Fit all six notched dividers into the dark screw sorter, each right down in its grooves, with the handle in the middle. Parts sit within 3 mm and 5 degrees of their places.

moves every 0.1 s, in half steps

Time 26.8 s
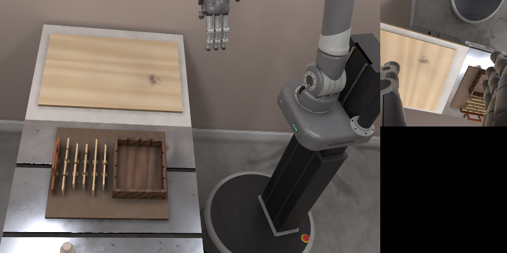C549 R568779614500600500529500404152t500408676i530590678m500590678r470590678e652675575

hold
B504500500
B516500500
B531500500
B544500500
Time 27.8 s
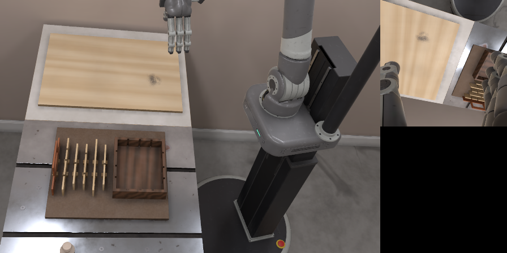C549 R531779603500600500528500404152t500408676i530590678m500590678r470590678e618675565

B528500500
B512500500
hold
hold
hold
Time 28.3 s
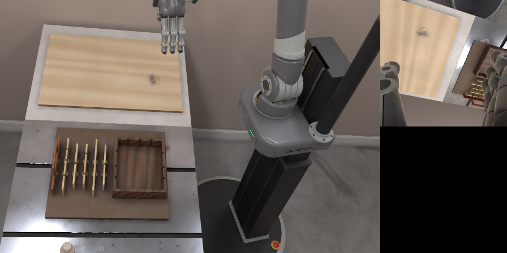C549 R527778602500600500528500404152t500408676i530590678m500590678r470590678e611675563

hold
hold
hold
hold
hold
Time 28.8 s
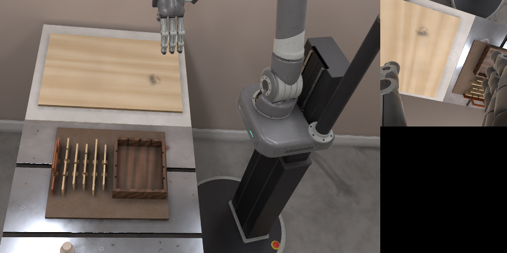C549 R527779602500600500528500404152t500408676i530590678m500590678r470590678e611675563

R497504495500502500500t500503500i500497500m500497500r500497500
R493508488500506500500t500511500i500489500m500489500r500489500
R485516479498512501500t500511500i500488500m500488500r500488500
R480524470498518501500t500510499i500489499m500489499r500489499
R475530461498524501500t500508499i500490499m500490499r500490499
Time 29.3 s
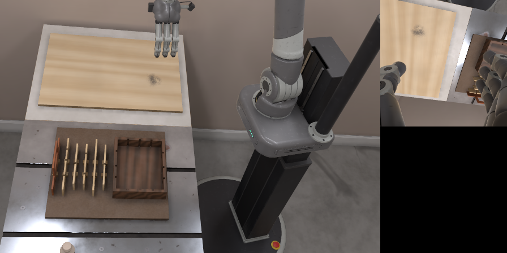C549 R524782597500600499520499402135t500419676i530577678m500577678r470577678e609676564

R472534456499526503500t500507500i500489500m500489500r500489500
R471536455499526503500t500506500i500488500m500488500r500488500
R470536453498526504500t500507500i500488500m500488500r500488500
R468536454498526504500t500508500i500488500m500488500r500488500
R471536455497526502500t500508499i500488500m500488500r500488500
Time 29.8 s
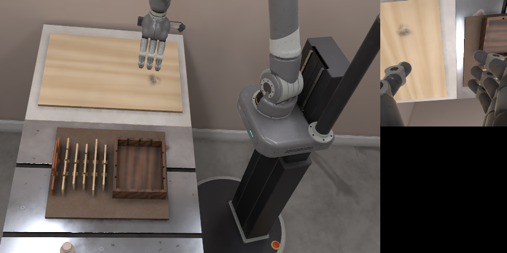C549 R515793584498600498491498400105t500430676i530558678m500558678r470558678e603678566

R471534455497526502500t500509499i500488500m500488500r500488500
R471534455499528503500t500510500i500488500m500488500r500488500
R470534453499528503500t500510500i500488500m500488500r500488500
R470536453497526502500t500511500i500488500m500488500r500488500
R469536456497526502500t500511500i500488500m500488500r500488500
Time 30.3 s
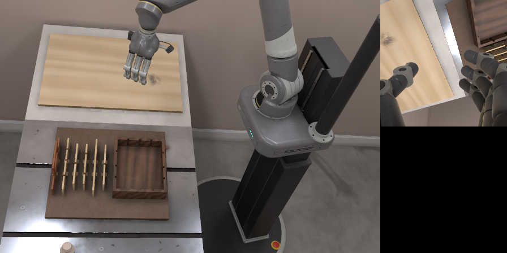C549 R506803571496600497465496406074t500443676i530541678m500541678r470541678e594681567

R469536456499526503500t500511500i500488500m500488500r500488500
R470534453499526503500t500512500i500488500m500488500r500488500
R470534453499526503500t500512500i500488500m500488500r500488500
R471534455497526502500t500512500i500488500m500488500r500488500
R471536455497526502500t500512500i500488500m500488500r500488500
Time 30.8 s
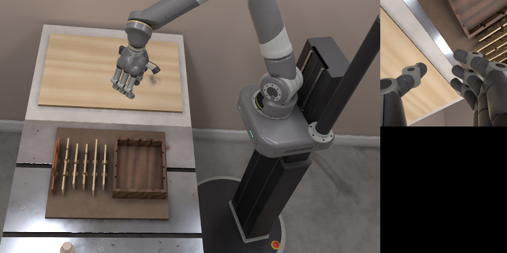C549 R498813558494600497443494418041t500459676i530523678m500523678r470523678e583685566

R471536455498528501500t500512500i500495500m500495500r500495500
R470534453499528503500t500512500i500495500m500495500r500495500
R470534453499526503500t500513500i500497500m500497500r500497500
R471536455498526501500t500513500
R469536456498526501500t500502499
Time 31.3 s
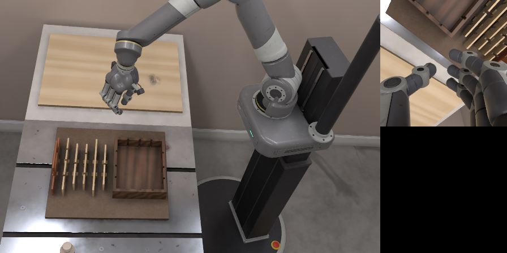C549 R490823545493600497423493436017t500476676i530517678m500517678r470517678e571691561

R470536453498526501500t500509496i500494498m500494498r500494498
R470534453499528503500t500503500i500499500m500499500r500499500e462526478
R471534455499528503500t500509498i500496499m500496499r500496499e463526477
R470534453498526501500t500513496i500495498m500495498r500495498e464526470
R470536453498526501500t500499501i500502500m500502500r500502500
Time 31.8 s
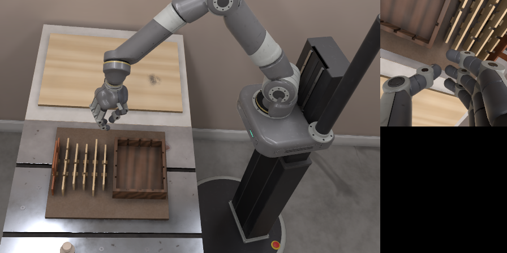C549 R481833532492600498409492458001t500486673i530511676m500511676r470511676e560699554

R470536453498526501500t500498502i500504501m500504501r500504501
R469534456498526501500
R469534456499526503500
R471536455499526503500
R473532458498524501500
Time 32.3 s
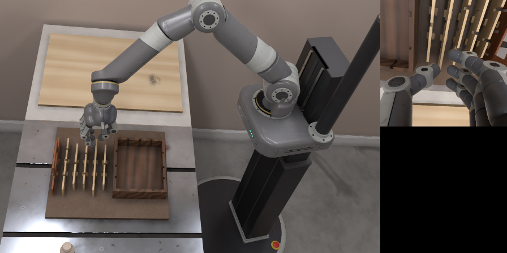C549 R473843519491600499402491483010t500482676i530516678m500516678r470516678e551708543

R478526467498520501500
R485518479498514501500
R492510486499508503500
R496504493501504502500
hold
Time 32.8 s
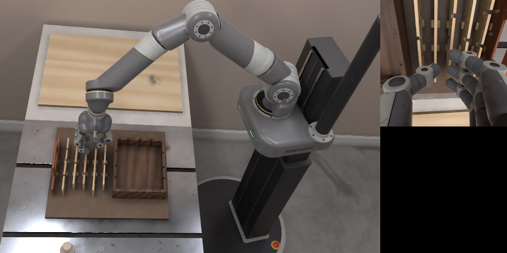C549 R470846515491600500401491493010t500482676i530516678m500516678r470516678e547713538

R500500500
hold
hold
R506506499
R512512500
R514524501
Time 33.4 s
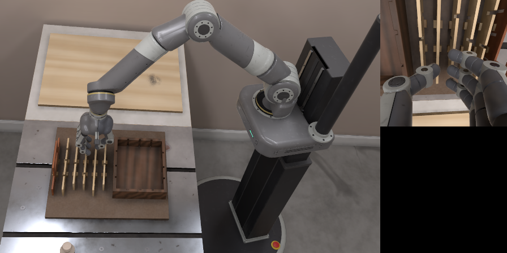C549 R471848515491600500401491493010t500482676i530516678m500516678r470516678e547713538

R514534501498500501500
R512538500
R504536500
R502532499
R500526500t500504500i500496500m500496500r500496500
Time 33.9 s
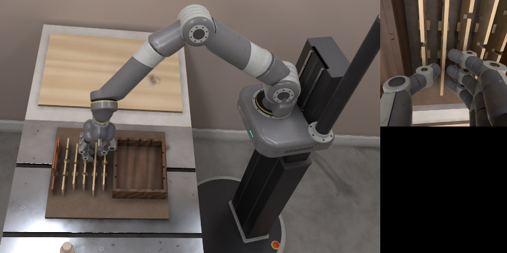C549 R473858515491600499401491493010t500482676i530516678m500516678r470516678e544717537

R498516501i500495500m500495500r500495500
R500510500t500505500
Rt500505500i500495500m500495500r500495500
R500502500t500499500i500498500m500495500r500495500
Rt500508496i500496498m500496498r500496498
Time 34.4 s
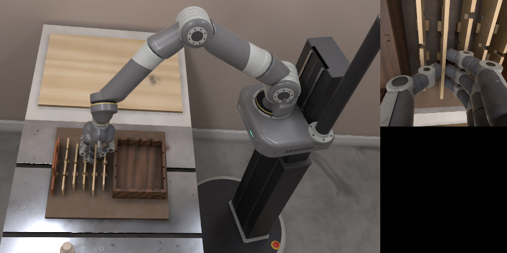C549 R473860515490600499401490493003t500484676i530511678m500511679r470511679e543719537

Rt500518491i500491496m500492496r500492496
Rt500526486i500488494m500489494r500489494
Rt500524488
Ri500488495m500488495r500488495
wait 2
R500494500
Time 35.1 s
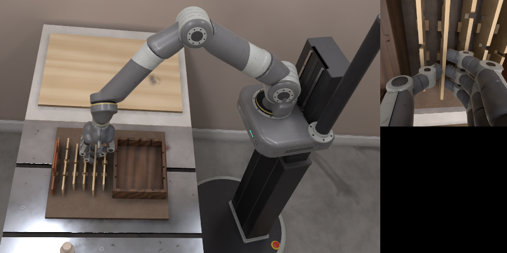C549 R473860515491600499401491493000t500487675i530510677m500510678r470510678e543719537

R500488500
R501476502
R503462501
R503444498503500501500
R509430495508498502500
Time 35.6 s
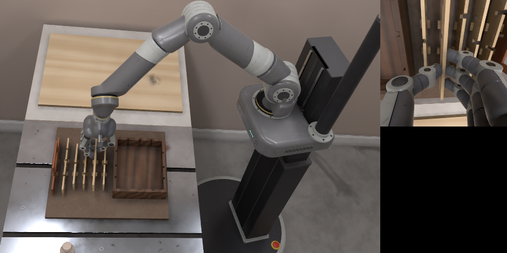C549 R473850515490599501401490492000t500487675i530510677m500510678r470510678e547713537

R521424488519496505500
R530424484530496508500e555444432
R545428478541494511500e559450423
R553432476551492512500e558458422
R554438473555492514500e550474419
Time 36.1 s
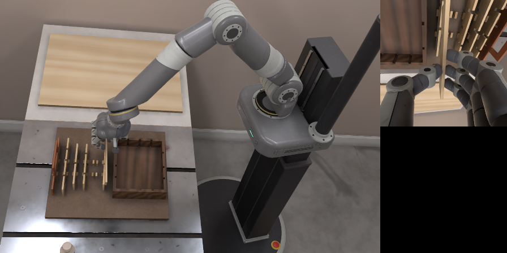C549 R484830511479592533403485482000t500487675i530510677m500510678r470510678e562699521

R552446474555492514500
R552454474557492513500
R555458475558494512500
R556464474558494512500
R556470474558494512500
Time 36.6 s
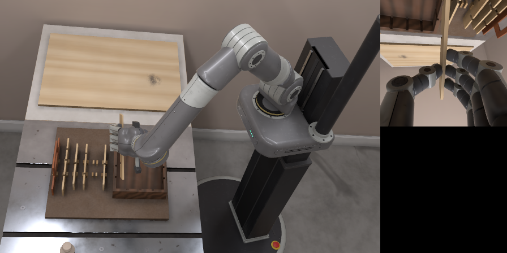C549 R499817505466562571407486467000t500487675i530510677m500510678r470510678e574699497

R557480475560494511500
R556488476562496510500
R554498477560498511500
R552508478557498510500
R544516484547498509500
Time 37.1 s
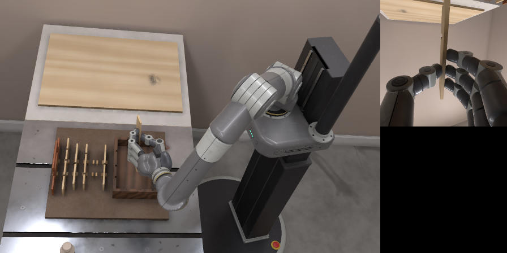C549 R514814499459515590409496459000t500487675i530510677m500510678r470510678e583717470

R532518488536500506500
R520516495524500505500
R511514498513500502500
hold
hold
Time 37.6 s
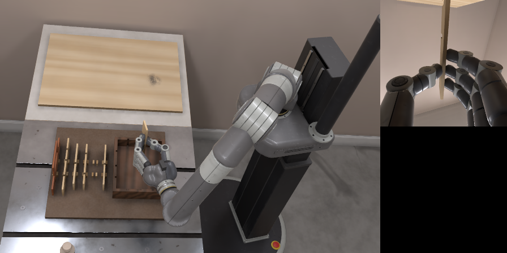C549 R517817498459501591409500459000t500487675i530510677m500510678r470510678e587730460

hold
R500508500
R500516500502500499500
R500526500e488524495
R499534498e486526496
R498538501e487532494
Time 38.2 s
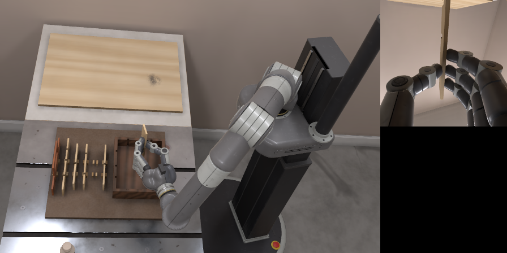C549 R517823498459500591409501459000t500487675i530510677m500510678r470510678e585735459

R499538503e489534493
R500532500e492526495
R500522500500498500500e494518497
R500514500
R500508500t500517492i500491496m500491496r500491496
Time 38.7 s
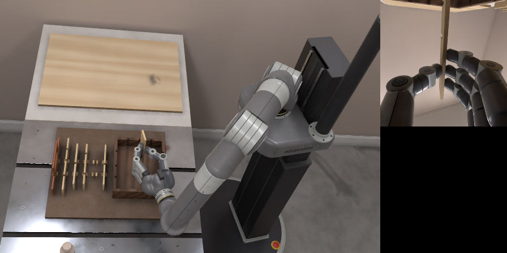C549 R517830498458500591409501458000t500487675i530510677m500510678r470510678e583742458

Rt500506498i500497499m500497499r500497499
Rt500499500i500501500m500501500r500501500
Rt500498500i500502500m500502500r500502500
Rt500497500i500503500m500503500r500503500
Rt500496500i500504500m500504500r500504500
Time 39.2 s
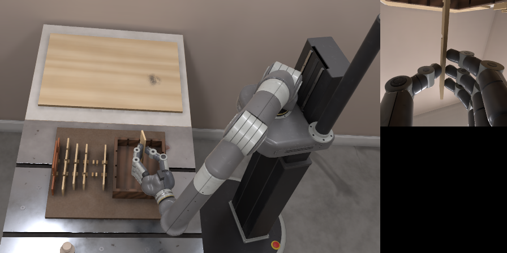C549 R517831498458500591409501458004t500485676i530512678m500512678r470512678e583742458

Rt500494500i500506500m500506500r500506500
hold
Rt500497500i500504500m500504500r500504500
hold
R501500502498500501500
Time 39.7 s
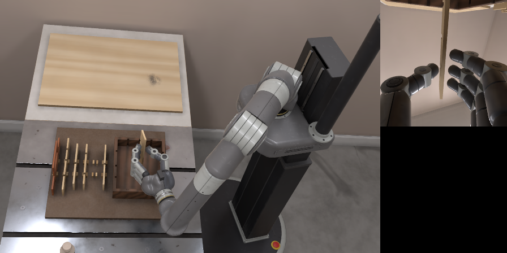C549 R517831498458500591409501458016t500479676i530519678m500519678r470519678e583742458

R501498502492500498500
R499496503485500495500
R498496504471502489500
R497494506457502486500
R497492511446502483500e480382584
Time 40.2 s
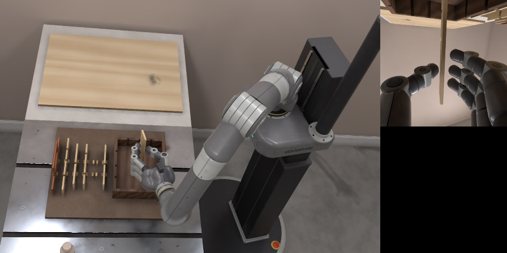C549 R517830499460522589409498459017t500479676i530519678m500519678r470519678e579727466

R496492514439502480500e483376605
R496492514436502478500
R495492515434504479500
R495492515434504479500
R496494514436502478500
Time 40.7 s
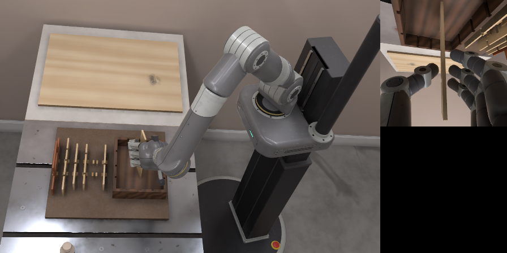C549 R516830502471574560407493464017t500479676i530519678m500519678r470519678e576697499

R496496514438500478500e521436606
R495496512440500482500e526450587
R496498509444500484500e516466579
R494500510451500485500e503480575
R494502513456500484500e492492572
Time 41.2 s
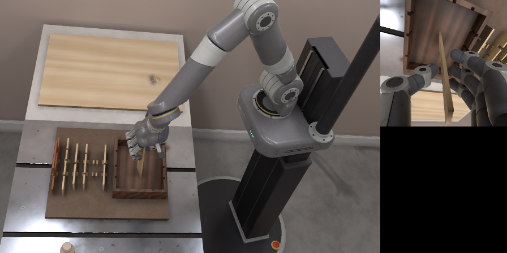C549 R516830503485598515406491467017t500479676i530519678m500519678r470519678e580685522

R495504512457500486500e484498575
R496506509458500488500e477504579
R497506511460500487500e472512582
R497508511459500485500e468520584
R496510509453500484500e462530590
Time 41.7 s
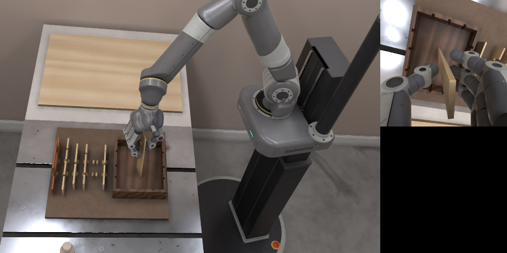C549 R515831505497597478405491471017t500479676i530519678m500519678r470519678e575686542

R496512509450500483500e455542594
R495514512446500483500e449554595
R495516512440500482500e443574608
R496518509435500480500e438596611
R495520512431500478500e433612595
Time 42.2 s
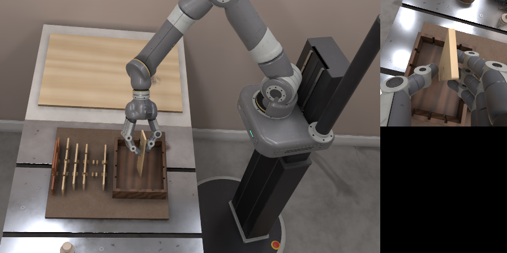C549 R514833507510578438403493475017t500479676i530519678m500519678r470519678e561702568

R495520512429500479500e431624576
R497522511432500480500e435632559
R497522511436500482500e443638545
R498522508441500483500e457640546
R499520505449502484500
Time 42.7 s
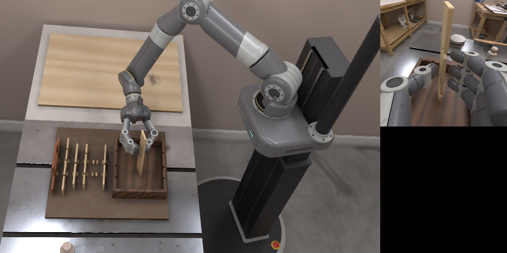C549 R513838509521522405403497478017t500479676i530519678m500519678r470519678e546736583

R500516504461502486500
R501510502473500490500
hold
hold
hold
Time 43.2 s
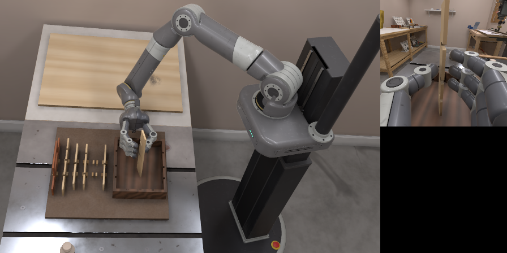C549 R513839510522501402402500478017t500479676i530519678m500519678r470519678e545752589

hold
R501500502498498501500
R499500503t500504500i500496500m500496500r500496500
R499500503499496498500m500495500
R499500503t500504500i500496500r500495500
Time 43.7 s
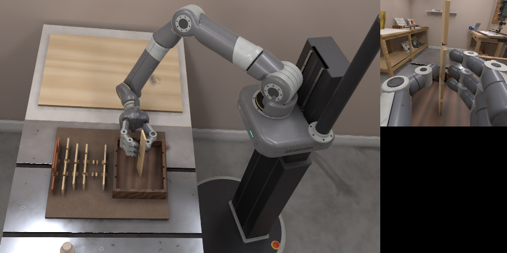C549 R513839510523500403403500477012t500481676i530517678m500517678r470517678e544753589

R498500501500498500500t500504500i500495500m500495500r500495500
Rt500504500m500495500r500495500
Rt500504500i500495500m500495500r500495500
Rt500504500i500495500m500495500r500495500
Rt500499500i500495500m500500499r500499500
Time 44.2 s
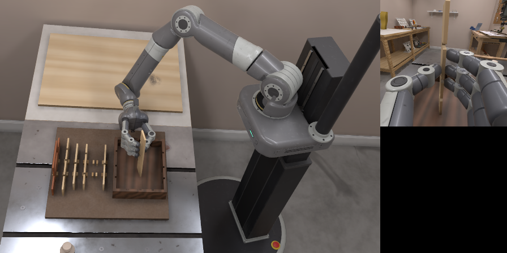C549 R513839511524500403403500476003t500485676i530512678m500511678r470511678e544754589

Rt500505498i500498499m500497499r500498499
Rt500515493i500494497m500493497r500493497
Rt500524488i500491495m500488495r500488494
Rt500525487i500489494m500487494r500487494
Ri500488494r500487494
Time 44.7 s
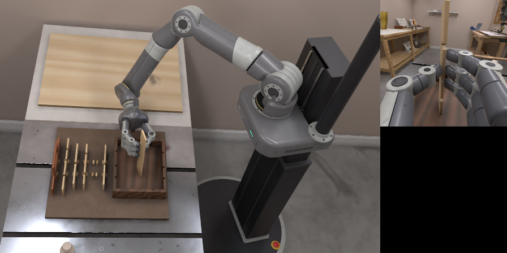C549 R513839511524500403403500476000t500487675i530510677m500510677r470510678e544754589

Ri500488495
R500494500m500487495
R500486500
R500470500
R500456500502500499500
R503448501506500494500
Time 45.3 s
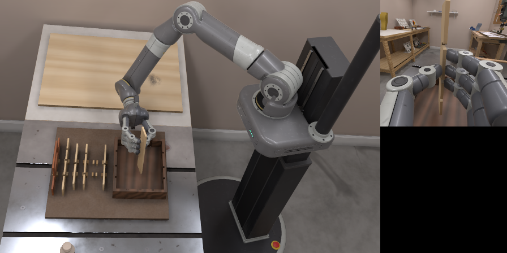C549 R513835511524500403403500476000t500487675i530510677m500510678r470510678e546748589

R503448501511502487500
R504462500519502477500
R504478500528502469500
R506492499534504464500
R506502499537506460500
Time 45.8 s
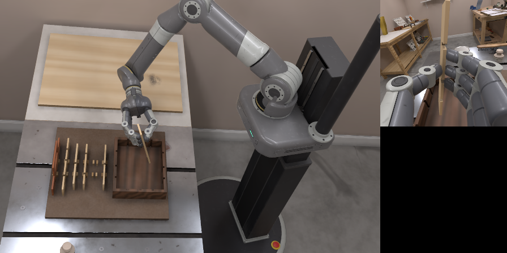C549 R514825511523516404406528482000t500487675i530510677m500510678r470510678e548728580

R507508500538510459500
R507512500541512459500e502446425
R508514498539514460500
R507514496539516460500
R506512499539518460500
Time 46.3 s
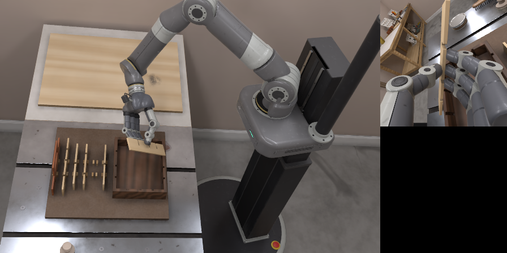C549 R516829511523542412424564511000t500487675i530510677m500510678r470510678e549715561

R507510500539520463500
R506510499539522463500
R508508498539524463500
R508506498538528466500
R508506498539530468500
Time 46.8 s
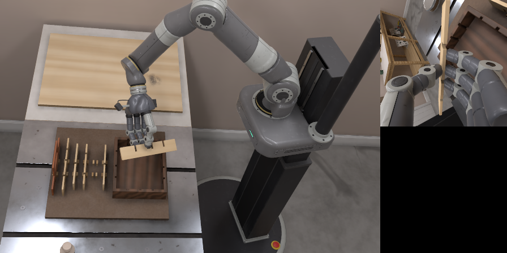C549 R518832511523563426457575551000t500487675i530510677m500510678r470510678e553706543

R507508496537532469500
R507508496536534470500
R506508499537534471500
R508508498536536474500
R508508498536540474500
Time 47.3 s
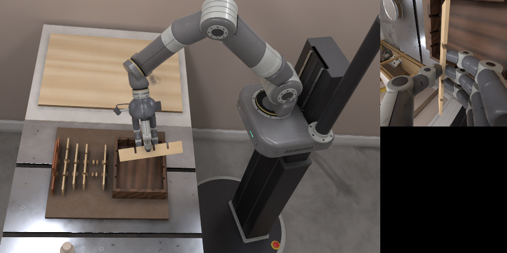C549 R520835511522580444499558582000t500487675i530510677m500510678r470510678e559700526

R508506498534540475500
R507504496533542478500
R507502496534544480500
R508500498534544482500
R508500498532546483500
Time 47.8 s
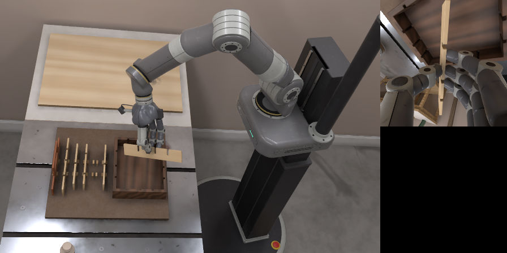C549 R522836511520591463543526586000t500487675i530510677m500510678r470510678e567698510

R508502498531548486500e531504435
R507504496531548489500
R509508495530548492500
R508512498528550493500
R508514498527550495500
